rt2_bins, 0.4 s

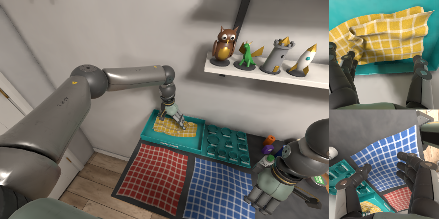R 373 -226 118, -3 0 -100, -93 37 3, 54, tips 0 -37 145, 23 35 147, 0 35 147, -23 35 147. L 665 163 47, 13 -6 -99, 21 98 -3, 126, tips 0 74 145, 23 -96 134, 0 -71 148, -23 -69 148. Base. Camera 134 25 650, 69 22 -69, 31 -95 0

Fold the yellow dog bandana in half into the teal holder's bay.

0 128 128 128 128 128 128 144 128 128 128 128 128 128 128 128 128 128 128 128 128 128 128 128 128 128 25 128 129 128 128 127 127 128 138 130 128 137 130 128 128 128
